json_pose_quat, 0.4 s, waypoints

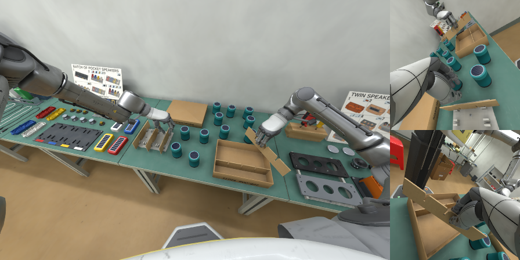R 460 -384 148, -4 12 -99, -33 94 12, 0, tips 18 44 134, 25 59 136, 7 58 135, -11 45 61. L 623 77 127, 1 -9 -100, 3 100 -9, 17, tips 16 -34 134, 25 -67 136, 7 -67 135, -11 -43 71. Base. Camera 134 -14 657, 66 -9 -74, -14 -99 0
{"right": {"position": [0.460, -0.384, 0.148], "rotation": [0.010, 0.169, -0.984, -0.062], "gripper": 0.000, "thumb": [0.018, 0.044, 0.134], "index": [0.025, 0.059, 0.136], "middle": [0.007, 0.058, 0.135], "ring": [-0.011, 0.045, 0.061]}, "left": {"position": [0.623, 0.077, 0.127], "rotation": [0.004, 0.013, 0.999, -0.045], "gripper": 0.017, "thumb": [0.016, -0.034, 0.134], "index": [0.025, -0.067, 0.136], "middle": [0.007, -0.067, 0.135], "ring": [-0.011, -0.043, 0.071]}, "base": [0.000, 0.000, 0.000]}

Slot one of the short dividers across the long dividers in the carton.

{"right": {"position": [0.471, -0.338, 0.145], "rotation": [0.015, 0.317, -0.947, -0.048], "thumb": [0.019, 0.062, 0.128], "index": [0.023, 0.050, 0.132], "middle": [0.006, 0.051, 0.131], "ring": [-0.011, 0.046, 0.060]}, "left": {"position": [0.668, 0.152, 0.110], "rotation": [-0.005, 0.149, 0.988, -0.039], "gripper": 0.018, "index": [0.025, -0.067, 0.135], "ring": [-0.011, -0.043, 0.070]}}
